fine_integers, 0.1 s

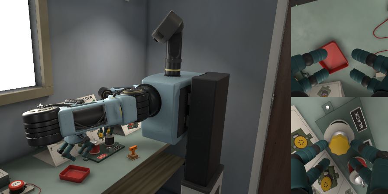R 496 -100 102, 0 0 -100, -89 46 0, 36, tips 19 -26 131, 19 26 131, -19 26 131, -19 -26 131. L 351 242 131, 0 0 -100, 23 97 1, 32, tips 19 24 109, 19 -24 109, -19 -24 110, -19 24 109. Base. Camera -341 834 622, 51 -82 -24, -85 -53 3
49627,-9994,10204,16278,-26832,-3,3598,1874,-2635,13057,1857,2583,13136,-1857,2586,13099,-1857,-2552,13084,35127,24209,13145,3627,31194,79,3199,1852,2396,10929,1857,-2424,10912,-1857,-2439,10959,-1857,2428,10920,0,0,0

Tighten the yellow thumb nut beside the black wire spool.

48358,-9706,10152,24720,-19318,10,3588,1874,-2634,13053,1857,2530,13076,-1857,2572,13056,-1857,-2530,13130,35120,24204,13153,3625,31192,93,3181,1851,2391,10935,1857,-2449,10923,-1857,-2432,10969,-1857,2453,10932,-5,17,0
